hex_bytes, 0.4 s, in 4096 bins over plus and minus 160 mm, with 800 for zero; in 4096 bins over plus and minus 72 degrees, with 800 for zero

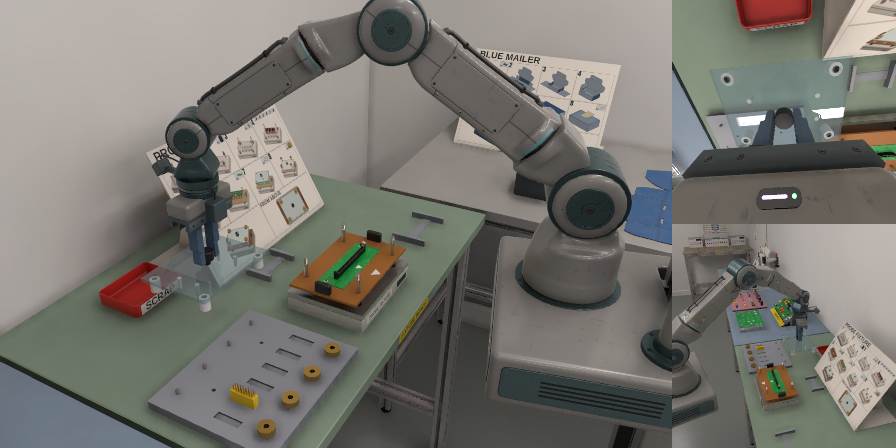R -228 575 932, 0 100 -1, 50 1 87, 25. Base. Camera 725, 0 48 88, 100 0 0

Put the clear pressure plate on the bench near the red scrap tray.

988630B41801800810DC9800800800
